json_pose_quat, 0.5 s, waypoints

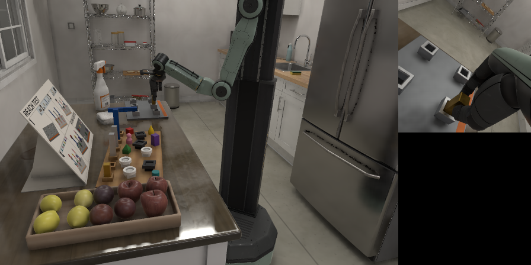R 92 -508 993, -4 -3 -100, -77 -63 5, 5, tips 21 40 148, 22 73 150, 8 54 76, -13 52 68. Base. Camera 1481 362 1462, -85 -36 -39, -40 91 4
{"arm": {"position": [0.092, -0.508, 0.993], "rotation": [0.024, 0.903, -0.429, -0.012], "gripper": 0.005, "thumb": [0.021, 0.040, 0.148], "index": [0.022, 0.073, 0.150], "middle": [0.008, 0.054, 0.076], "ring": [-0.013, 0.052, 0.068]}, "base": [0.000, 0.000, 0.000]}

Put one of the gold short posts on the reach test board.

{"arm": {"position": [0.093, -0.509, 0.979], "rotation": [0.025, 0.903, -0.429, -0.011], "gripper": 0.000, "thumb": [0.023, 0.057, 0.142], "index": [0.024, 0.056, 0.144], "middle": [0.008, 0.053, 0.076]}}
